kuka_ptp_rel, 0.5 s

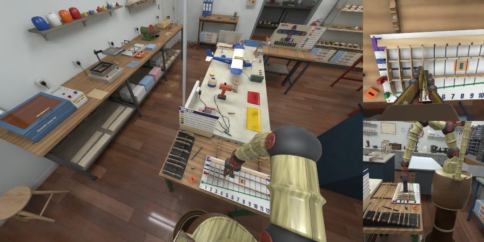R joints -16 22 45 97 1 18 0, 455 128 73, -6 -1 -100, 27 -96 0, 2. Torso joints 415. Base. Camera 41 237 1040, 51 36 -78, 58 -82 0

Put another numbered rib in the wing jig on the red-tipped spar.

PTP_REL {A1 0.05, A2 0.54, A3 0.06, A4 -0.36, A5 -0.01, A6 -0.06, A7 0.10}
GRIP(0.0)
